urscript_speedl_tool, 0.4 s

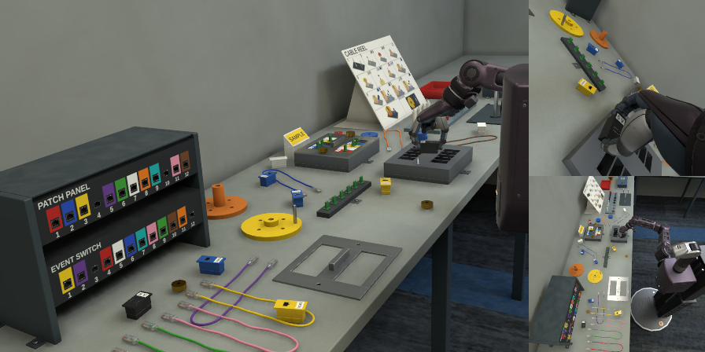R 374 431 1443, -3 100 6, -95 -5 32, 38, tips 13 14 104, 20 64 105, 5 64 105, -9 36 47, -18 35 43. Base. Camera 529, -2 32 95, 100 8 0

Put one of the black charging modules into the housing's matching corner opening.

speedl(in_tool([-0.252, -0.081, 0.028, 0.01, -0.04, 0.44]), a=5)
rq_move(181)
set_thumb([0.000, 0.000, 0.000])
set_index([0.000, 0.000, 0.000])
set_middle([0.000, 0.000, 0.000])
set_ring([0.000, 0.000, 0.000])
set_little([0.000, 0.000, 0.000])
set_base([0.000, 0.000, 0.000])
